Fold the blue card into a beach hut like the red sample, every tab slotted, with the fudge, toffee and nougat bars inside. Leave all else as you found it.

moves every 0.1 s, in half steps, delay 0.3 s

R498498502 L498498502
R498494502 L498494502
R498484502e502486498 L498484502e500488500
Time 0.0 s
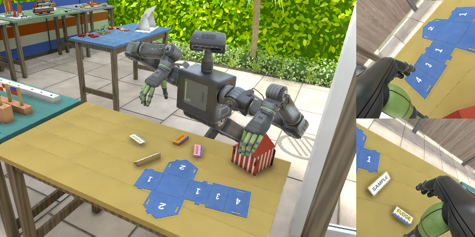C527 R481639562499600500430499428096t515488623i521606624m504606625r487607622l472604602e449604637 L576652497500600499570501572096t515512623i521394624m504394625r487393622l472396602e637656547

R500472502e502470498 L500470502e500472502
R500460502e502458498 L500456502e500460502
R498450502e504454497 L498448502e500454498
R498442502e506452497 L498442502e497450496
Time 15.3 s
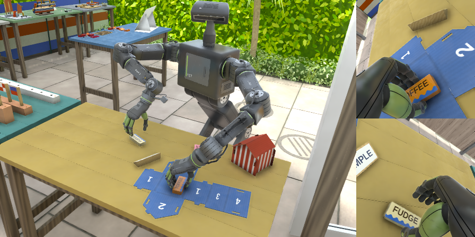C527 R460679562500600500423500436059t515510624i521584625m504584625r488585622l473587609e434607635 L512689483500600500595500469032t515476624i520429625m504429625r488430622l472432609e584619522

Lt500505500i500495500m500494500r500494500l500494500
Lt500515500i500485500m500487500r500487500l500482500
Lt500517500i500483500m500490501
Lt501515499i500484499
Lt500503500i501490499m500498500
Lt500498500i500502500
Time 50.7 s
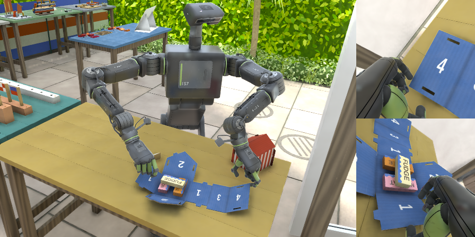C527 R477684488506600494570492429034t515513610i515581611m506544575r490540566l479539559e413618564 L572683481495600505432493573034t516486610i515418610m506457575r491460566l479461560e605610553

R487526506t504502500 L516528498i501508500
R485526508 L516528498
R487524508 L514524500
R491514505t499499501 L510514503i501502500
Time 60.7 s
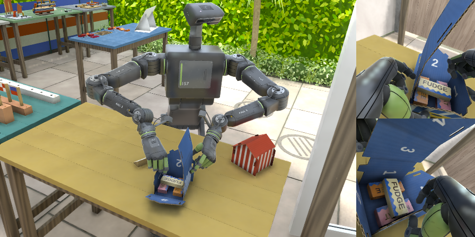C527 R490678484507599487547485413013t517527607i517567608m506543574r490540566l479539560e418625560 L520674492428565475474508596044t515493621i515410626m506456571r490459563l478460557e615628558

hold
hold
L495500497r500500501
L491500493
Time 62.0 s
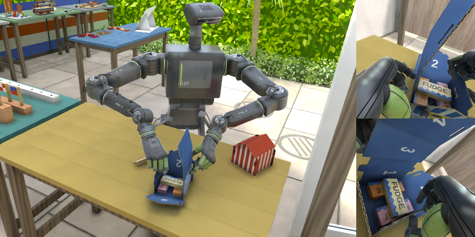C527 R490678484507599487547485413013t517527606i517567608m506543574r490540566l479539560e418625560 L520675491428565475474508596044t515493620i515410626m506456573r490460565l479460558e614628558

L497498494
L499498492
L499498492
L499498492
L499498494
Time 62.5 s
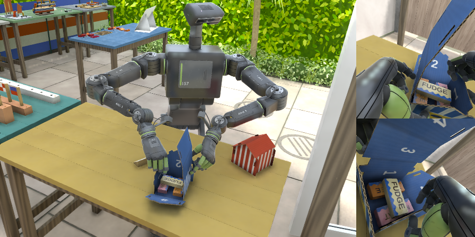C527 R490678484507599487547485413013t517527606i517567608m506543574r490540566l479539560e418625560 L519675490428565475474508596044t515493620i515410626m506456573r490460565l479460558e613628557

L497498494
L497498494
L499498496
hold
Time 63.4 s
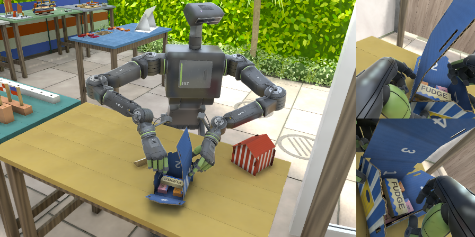C527 R490678484507599487547485413013t517527606i517567608m506543574r490540566l479539560e418625560 L518674487428565475474508596044t515493620i515410626m506456573r490460565l479460558e612627557

Rt499477515i498522517 L495498480e485492492
Rt499480517 L496498484e487496494
Rt501489511 Le489500496
R501508504t500497504
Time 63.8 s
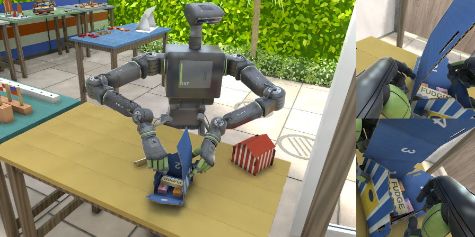C527 R490678484507599487547485413021t517522607i516574610m506543574r490540566l479539560e418625560 L518674485428565475474508596045t515493620i515410626m506456573r490460565l479460558e610627556

R498490500t499500501 L503498504
R495474491502500502500m500499502 L503500510
R488468461504502501500t498500500
R482476434507502503500t499500500m500500498 Lt501503504i500499500m500500502r500500501l500501501
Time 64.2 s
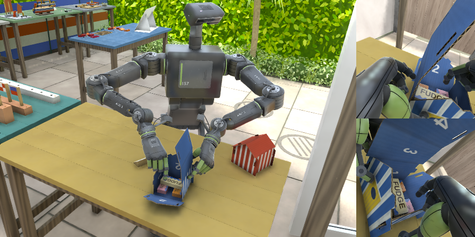C527 R490678484507599487546485413049t517503624i515590625m506543574r490540566l479539560e418625560 L517674483428565476475508596045t513494620i515410626m506456573r490460565l479460558e609626555

R479482412509500505500m500501498
R478488406509500505500 Lt500502503
R477488408509502505500 Lt500501501l500500501
R477492414507502505500
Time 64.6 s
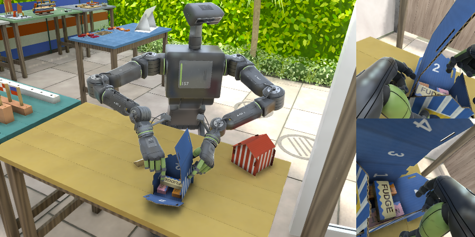C527 R487674476505599491546489412048t515503624i515590625m506543576r490540566l479539560e421622556 L518675484428565475474508596045t515493621i515410626m506457573r490460565l479460558e610627556

R483514436505502503500
R487540455503502504500 Lt500501500
R492560475
R497562490
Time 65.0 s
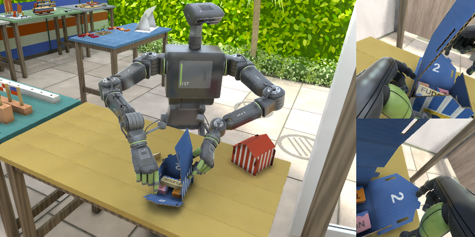C527 R482672456502600498546497411049t515503624i515590625m506544575r490540566l479539560e438622546 L518675484428565475474508596048t515496624i515410626m506456574r490460566l479461560e610627556

R501538510
R506500527e467496507
R507470535502500502500e459474510
R509454535507498503500e475472506
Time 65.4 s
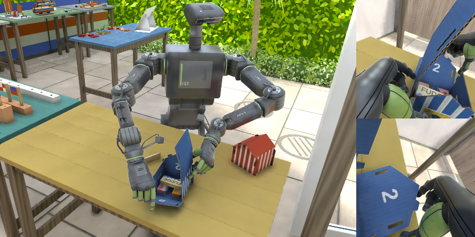C527 R480683449500600500545500411049t515503624i515590625m506544575r490540566l479539560e449627543 L518675484428565475474508596049t515497624i515410626m506456574r490460566l479461560e610627556

R513448534509498505500e484472502
R513450534509498505500i500500501
R514456540508498503500
R513462547507498503500
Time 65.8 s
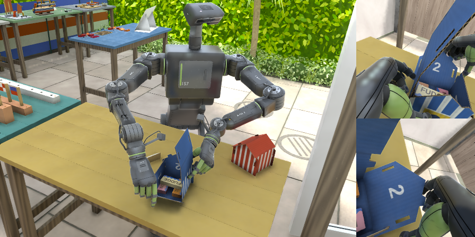C527 R482680455499600502545502411049t515503624i515590625m506544574r490540566l479539560e442624545 L518675484428565475474508596049t515497624i515409626m506456574r490460566l479461560e610627556

R513472547i500499500
R513480545
R510488539
R509492533
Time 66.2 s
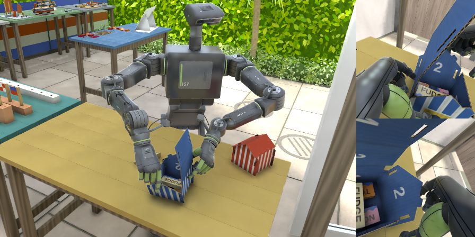C527 R484672462497600507546507412049t515503624i515591626m506544574r490540566l479539560e437618547 L518675484428565475474508596049t515497624i515409626m506456574r490460566l479461560e610627556

R510496529
R508498529
R508498529 L500498500
R508498527e491492505 L499498496
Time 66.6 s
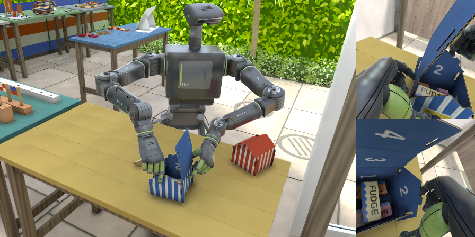C527 R486668470496600507546508412049t515503624i515590626m506544574r490540566l479539560e431617550 L518675484428565475474508596049t515497624i515409626m506456574r490460566l479461560e610627556

R507498519 L499496496
Ri501498500
R499498496 L507498509t501497501
R493498483i502496500 L515498518t502496501
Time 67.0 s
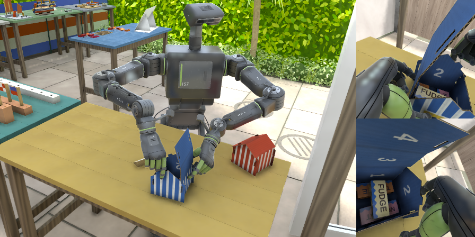C527 R487668476496600507546508412049t515503624i514591625m506544574r490540566l479539560e428616551 L517675484428565475474508596050t515498624i515409626m506456574r490460566l479461560e609627555

R495496482 L512498516
Ri500500501 Lt500499500
Ri499501500
hold
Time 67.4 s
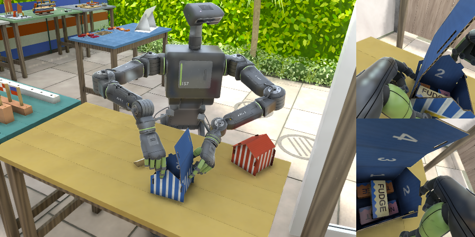C527 R487668475496600508546509412048t515503624i515590625m506544574r490540566l479539560e428616551 L519675485428565475474508596049t515497625i515409626m506456574r490460566l479461560e611627556

Ri500501500 Lt500501500
L502498502
hold
L505498503
hold
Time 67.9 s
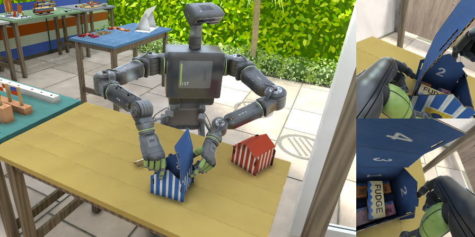C527 R486668474496600508546509412049t515503624i515590625m506544574r490540566l479539560e429616551 L519675486428565475474508596049t515496625i515409626m506456574r490460566l479461560e612627557

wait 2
L500496502
Le501528506
Le504552514
Le503564518
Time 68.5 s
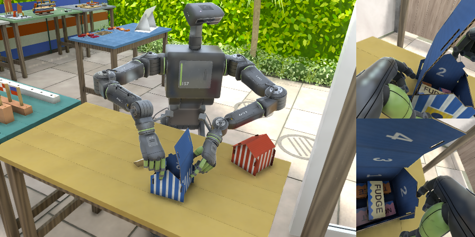C527 R486668474496600508546509412049t515503624i515591626m506544574r490540566l479539560e429616551 L520675486428565475474508596049t515497625i515409626m506456574r490460566l479461560e612627557

Le499562518
Le495564521
Le491560522
Le487560522
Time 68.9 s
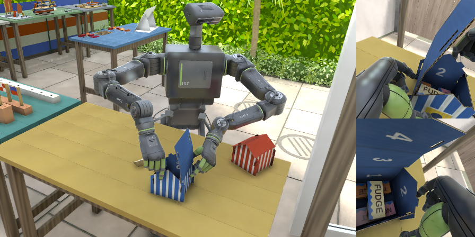C527 R486668474496600508546508412049t515503624i515591626m506544574r490540566l479539560e429616551 L519674486428565475474508596049t515497625i515409626m506456574r490460566l479461560e613635559

L500498502500498502500e481560523
R500498502t500497500i500503500 L500498502e477558524
R486490504t500485499i500514498 L514494498500504498500e494530517
R467484509i500514498 L533492491499510496500
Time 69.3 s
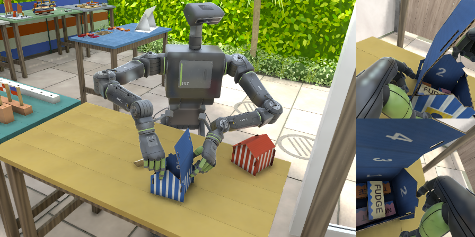C527 R486668474496600508546508412049t515503624i515591626m506544574r490540566l479539560e429616551 L520674486429565475474508596049t515497625i515409626m506456574r490460566l479461560e611648564

R446476518 L545484487501520492500
R432476530 L545480489502528488500
R423480540 L541468490502530484500
R420484548 L532458487499530482500
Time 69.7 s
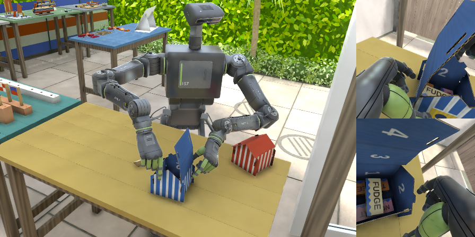C527 R483667475496600508546508412067t515491624i515603624m506544574r490540566l479539560e427616552 L523674485429566478477508597049t515497625i515409626m506456574r490460566l479461560e611654567

R417490556 L512438482493524481500
R420494564 L487420478487516478500e479432467
R434496558e452494561 L471410478482514476500
R450498546 L467410479483516478500
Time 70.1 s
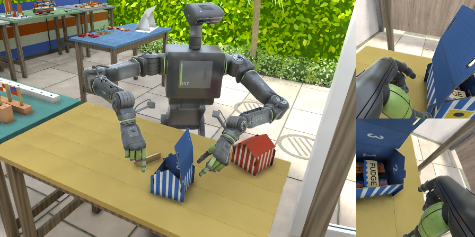C527 R467663482496600507546508412071t515488623i515605624m506544574r490540566l479539560e414615562 L531668483433574493499508600049t515497625i515409626m506456574r490460566l479461560e618639563

R471498526 L467420485483522482500
L470436490486528488500
L471446494488532490500
L471448496489534492500
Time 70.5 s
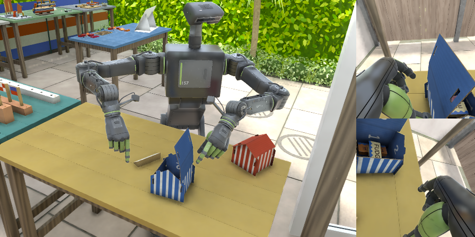C527 R453662494497600507546508412071t515488623i515605624m506544574r490540566l479539560e404614576 L527651478445583492513518597049t515497625i515409626m506456574r490460566l479461560e613625557

L464460503491528493500
L459482512495518493500
L452500517501510490500e458478486
L446514520508506485500
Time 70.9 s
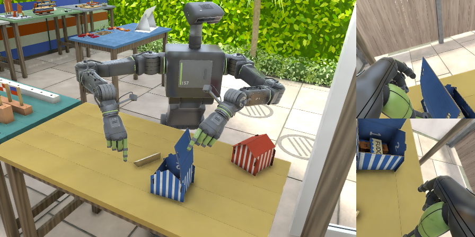C527 R451663495496600508546509412071t515488623i515605624m506544574r490540566l479539560e403614577 L520639476451587496537525590049t515497625i515409626m506456574r490460566l479461560e605618553

L440522521513500480500
L439526523515496478500
L443536522513490478500
L447542522511482476500
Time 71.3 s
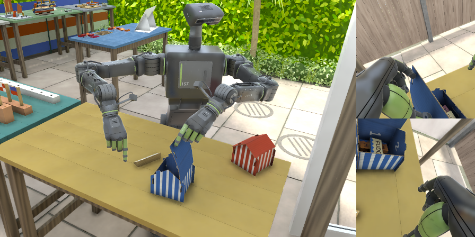C527 R451663495496600508546509412071t515488623i515605624m506544574r490540566l479539560e403615577 L510639478458591501547520586049t515497625i515409626m506456574r490460566l479461560e596614550

L454548519505482477500
L460552518499490480500i500501499
L468554515495496482500
L477552511494498485500
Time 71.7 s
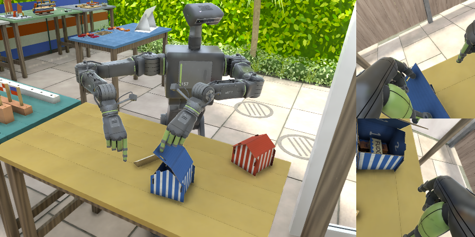C527 R451663495496600508546509412071t515488623i515605624m506544574r490540566l479539560e403615577 L497646483473596509543504590049t515497625i515409626m506456574r490460566l479461560e580611549

L487546510494500487500
L497540507494500489500
L504532501497500492500
L506524501497500496500
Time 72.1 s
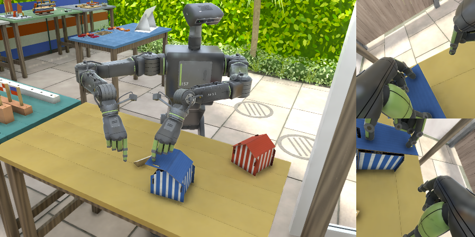C527 R451663495496600508546509412071t515488623i515605624m506544574r490540566l479539560e403615577 L490658485486599506538500592049t515497625i515410625m506456574r490460566l479461560e569612550

L508520501497500496500
L508518501
L506512501
Lt498499499
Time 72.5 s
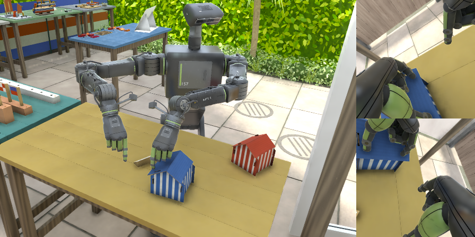C527 R451663495496600508546509412071t515488623i515605624m506544574r490540566l479539560e403615577 L490665485492600504538500592049t515497625i515410625m506456574r490460566l479461560e567615550

L506506499t496499499
Lt495498499
Lt494498500i500499501
Lt493497500
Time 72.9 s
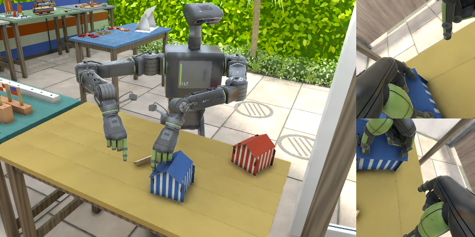C527 R451662495496600508546508412071t515488623i515605624m506544574r490540566l479539560e403615577 L491668485494600503538499593049t519498624i515410625m506456574r490460566l479461560e567616550

hold
Lt492497500i499499500
hold
L508504499t492496501
hold
Li500501500
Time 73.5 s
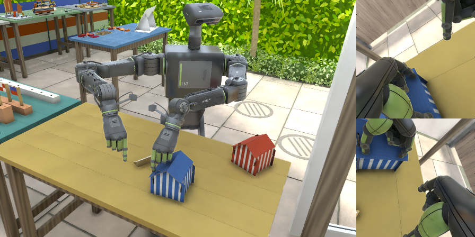C527 R451662495496600508546509412071t515488623i515605624m506544574r490540566l479539560e403615577 L491668485493600503538499593050t518498624i515410626m506456574r490460566l479461560e567616550

Lt494496500
hold
L506502499t493505500i500492500
L502492502t493515497i500484498
L501476504t494518496
L501452510t500514496i501493498
